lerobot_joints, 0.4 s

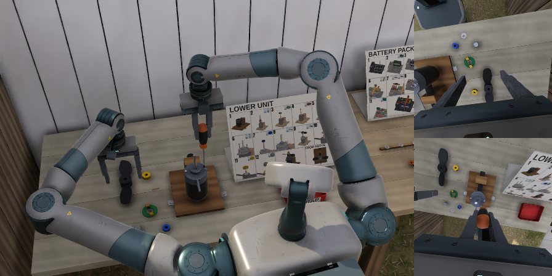R joints 134 -1 -116 80 -41 78 68, 555 95 1183, 0 1 -100, -6 -100 -1, 29. L joints 102 57 -93 101 -82 96 -141, 590 374 1028, 0 0 -100, 9 100 0, 99. Torso joints 684. Camera -557 356 2287, 69 -17 -70, -27 -96 -3
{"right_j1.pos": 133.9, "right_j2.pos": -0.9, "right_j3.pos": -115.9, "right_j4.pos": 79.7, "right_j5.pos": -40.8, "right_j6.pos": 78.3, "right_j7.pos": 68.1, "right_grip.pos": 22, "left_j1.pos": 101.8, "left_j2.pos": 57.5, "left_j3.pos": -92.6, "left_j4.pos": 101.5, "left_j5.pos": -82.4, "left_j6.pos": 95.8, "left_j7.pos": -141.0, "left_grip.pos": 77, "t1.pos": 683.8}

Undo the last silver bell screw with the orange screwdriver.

{"right_j1.pos": 135.5, "right_j2.pos": -1.9, "right_j3.pos": -119.4, "right_j4.pos": 78.7, "right_j5.pos": -37.9, "right_j6.pos": 77.3, "right_j7.pos": 81.9, "right_grip.pos": 0, "left_j1.pos": 101.8, "left_j2.pos": 57.4, "left_j3.pos": -92.6, "left_j4.pos": 101.5, "left_j5.pos": -82.4, "left_j6.pos": 95.7, "left_j7.pos": -141.0, "left_grip.pos": 77, "t1.pos": 683.8}
